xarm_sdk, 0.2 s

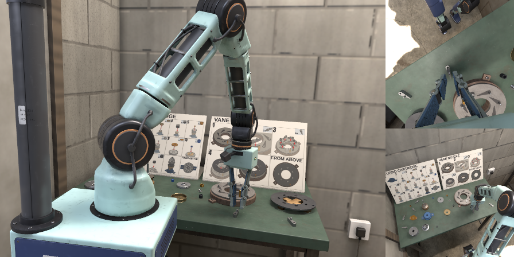R 384 -255 48, 1 -1 -100, 36 93 -1, 21. Base. Camera -580 -229 452, 98 14 -17, 14 -99 4
arm.set_servo_cartesian([383.5, -255.1, 47.7, -179.7, 0.4, 159.2])
arm.set_gripper_position(127)
base.move(0.0, 0.0, 0.0)

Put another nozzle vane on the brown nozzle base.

arm.set_servo_cartesian([380.5, -254.3, 37.7, -179.7, 0.4, 159.1])
base.move(-0.2, -0.3, 0.0)
